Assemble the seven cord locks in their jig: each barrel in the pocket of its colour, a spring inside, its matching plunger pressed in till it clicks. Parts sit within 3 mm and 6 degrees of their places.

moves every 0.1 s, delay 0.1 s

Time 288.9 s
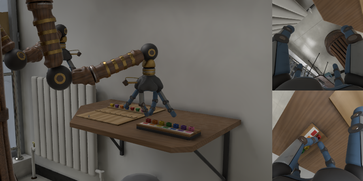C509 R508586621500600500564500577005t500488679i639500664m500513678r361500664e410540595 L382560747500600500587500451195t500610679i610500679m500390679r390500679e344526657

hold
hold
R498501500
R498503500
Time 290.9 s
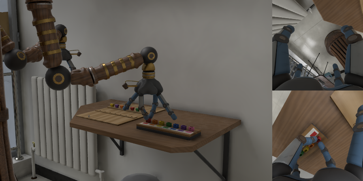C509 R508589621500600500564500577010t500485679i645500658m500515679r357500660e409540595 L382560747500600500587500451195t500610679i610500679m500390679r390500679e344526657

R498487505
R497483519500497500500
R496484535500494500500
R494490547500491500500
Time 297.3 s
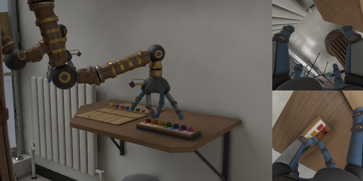C509 R516587615500600500563500577004t500488679i637500665m500513679r364500665e417539592 L382560747500600500587500451195t500610679i610500679m500390679r390500679e344526657

R498501499
R498503499
R499504499
R499504500
R499503500
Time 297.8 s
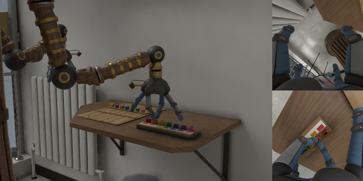C509 R516588615500600500563500577004t500488679i637500665m500513679r364500665e416539592 L382560747500600500587500451195t500610679i610500679m500390679r390500679e344526657

Rt500501499m500498499
Rt500501500m500499500
Rt500499500m500501500
Rt500499500m500501500
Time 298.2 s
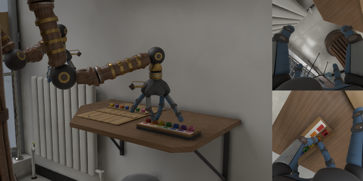C509 R516589615500600500563500577005t500488679i637500665m500513679r364500665e416539592 L382560747500600500587500451195t500610679i610500679m500390679r390500679e344526657

Rt500498500m500502500
Rm500502500
Rt500498500i502500499m500501500r498500499
Ri505500496r494500496
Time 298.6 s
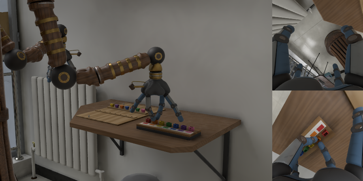C509 R516589615500600500563500577009t500486679i637500665m500515679r364500665e416539592 L382560747500600500587500451195t500610679i610500679m500390679r390500679e344526657

Ri506500495r493500495
Ri504500496r494500495
Ri505500496
Rm500501500r498500498
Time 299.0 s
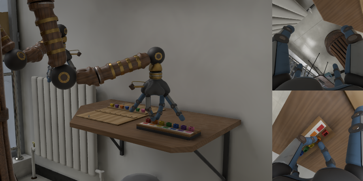C509 R516589615500600500563500577010t500485679i640500662m500515679r356500659e416539592 L382560747500600500587500451195t500610679i610500679m500390679r390500679e344526657

Ri505500496
Rt500497500i504500496m500503500r499500499
R498493500
R495487501
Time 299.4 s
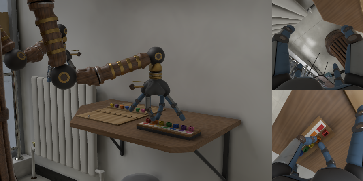C509 R516588615500600500563500577015t500483679i645500658m500517679r355500658e416539592 L382560747500600500587500451195t500610679i610500679m500390679r390500679e344526657

R483484508500501500500
R470484516500502500500
R460489522500505500500
R454495525500507500500
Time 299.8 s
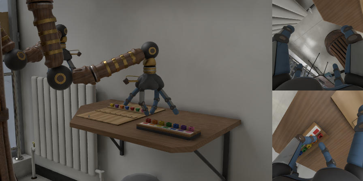C509 R507583620500600500565500576016t500482679i646500657m500518679r354500658e411540594 L383560747500600500587500451195t500610679i610500679m500390679r390500679e344526657

R452499526500508500500
R452500525500510500500
R452500525500511501500e461500514
R452499526500511501500e461498515
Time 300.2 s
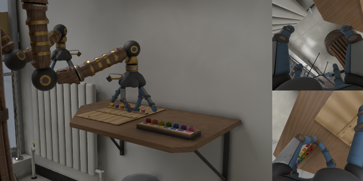C509 R487582632501600500575499566016t500482679i646500657m500518679r354500658e393542600 L382560747500600500587500451195t500610679i610500679m500390679r390500679e344526657

R453499526500512500500e461497513
R452500526500512500500e461496511
R452500526500512501500e461494510
R452499526500512501500e461491510
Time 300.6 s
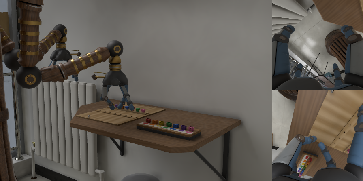C509 R464582645501600500587500549016t500482679i646500657m500518679r354500658e370540608 L382560747500600500587500451195t500610679i610500679m500390679r390500679e344526657

R452499525500511500500
R452500525500511500500
R454501524500510501500
R458502523500509501500e467488506
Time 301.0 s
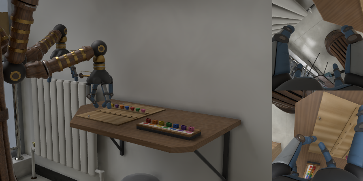C509 R446583655500600500594500535016t500482679i646500657m500518679r354500658e357536611 L382560747500600500587500451195t500610679i610500679m500390679r390500679e344526657

R466505518501507500500
R475507513501505500500
R486508507500503500500
R494508503
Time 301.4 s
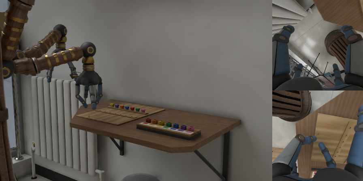C509 R433586663500600500597500525016t500482679i646500657m500518679r354500658e343530612 L382560747500600500587500451195t500610679i610500679m500390679r390500679e344526657

hold
R500501499
hold
hold
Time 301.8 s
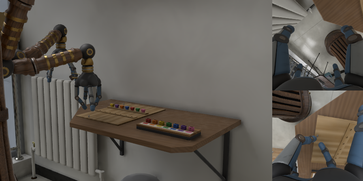C509 R433587663500600500597500525016t500482679i646500657m500518679r354500658e343530612 L382560747500600500587500451195t500610679i610500679m500390679r390500679e344526657

hold
R499505499
R499511499
R499515499
R499516499
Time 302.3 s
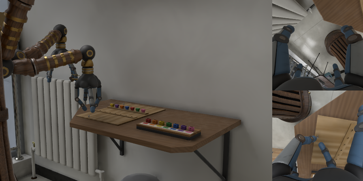C509 R433589663500600500597500525016t500482679i646500657m500518679r354500658e343530612 L382560747500600500587500451195t500610679i610500679m500390679r390500679e344526657

R499515500
R499511500e499499503
R499507499
R499504499t500503500m500497500
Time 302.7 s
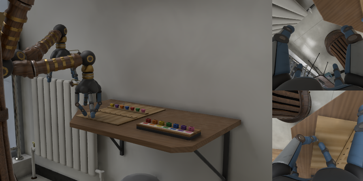C509 R433596663500600500597500525016t500482679i646500657m500518679r354500658e342530612 L382560747500600500587500451195t500610679i610500679m500390679r390500679e344526657

R499502500t500505500m500495500
R499501500t500505500m500495500
Rt500505500m500495500
Rt500505500m500495500
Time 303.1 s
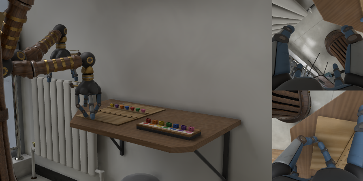C509 R433597663500600500597500525008t500486679i646500657m500514679r354500658e342530612 L382560747500600500587500451195t500610679i610500679m500390679r390500679e344526657

Rt500502500m500499500
Rt500502498i497500503m500496497r502500502
Ri495500505r505500504
Ri494500505r507500505
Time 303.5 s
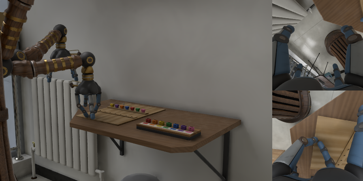C509 R433597663500600500597500525005t500488679i646500658m500513679r355500658e342530612 L382560747500600500587500451195t500610679i610500679m500390679r390500679e344526657

R499499499m500497499r506500505
R499493499
R501486498i497500502r502500502
R508475495
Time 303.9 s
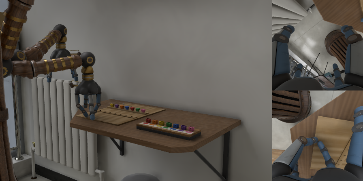C509 R433595663500600500597500525005t500488679i639500663m500513679r362500664e342530612 L382560747500600500587500451195t500610679i610500679m500390679r390500679e344526657

R516467490500499500500
R529472482500497500500
R540482476500494501500e538515501
R546491473500493501500e543515499
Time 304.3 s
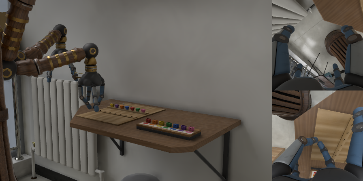C509 R440585659501600500596499527005t500488679i637500664m500512679r362500664e348533612 L382560747500600500587500451195t500610679i610500679m500390679r390500679e344526657

R548497472500492500500e544514495
R547499471500491500500e544513492
R546499472500490500500e544511490
R546499472500489499500
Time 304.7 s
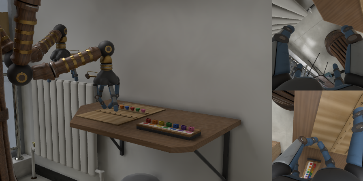C509 R463583645500600500591500541005t500488679i637500665m500512679r362500664e371540609 L382560747500600500587500451195t500610679i610500679m500390679r390500679e344526657

R546499472500489499500
R546499472500489500500
R546499473500489500500
R546498473500489499500
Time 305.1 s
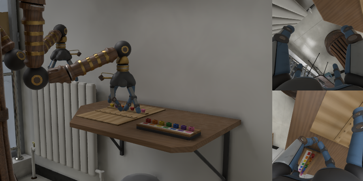C509 R483583633499600500583501556005t500488679i637500665m500512679r362500664e391542602 L382560747500600500587500451195t500610679i610500679m500390679r390500679e344526657

R546498472500489499500
R546498472500490499500
R545499473500491499500
R543499474500491499500
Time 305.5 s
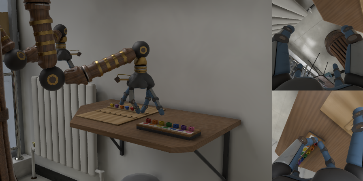C509 R504583621499600500573501569005t500488679i637500665m500512679r362500664e409541595 L382560747500600500587500451195t500610679i610500679m500390679r390500679e344526657

R540500476500492499500e537492482
R533502480500494499500
R524505484500496499500t500501499m499496497r501500501
R513506492
